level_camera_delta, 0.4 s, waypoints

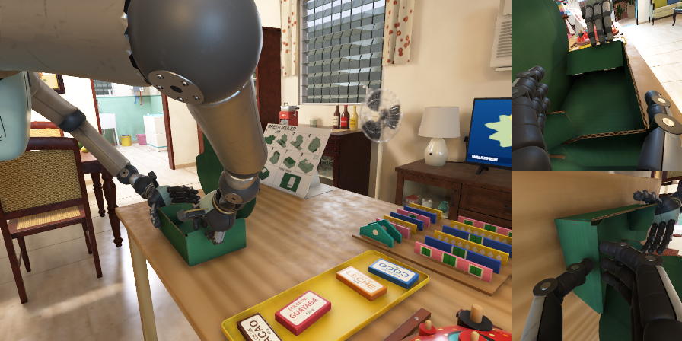R -133 318 677, -41 67 62, -37 -74 56, 7, tips 0 -13 144, 23 13 146, 0 12 146, -23 13 146. L -253 333 848, 67 11 -73, -72 32 -61, 126, tips 0 74 145, 23 -72 147, 0 -71 147, -23 -72 147. Base. Camera 411, -1 25 97, 100 4 0

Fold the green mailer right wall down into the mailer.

R500514500499500500499t500500501i500499500m500500500r500500500 L497509500497500504500t500500500i500500500m500499500r500513504 B500500500
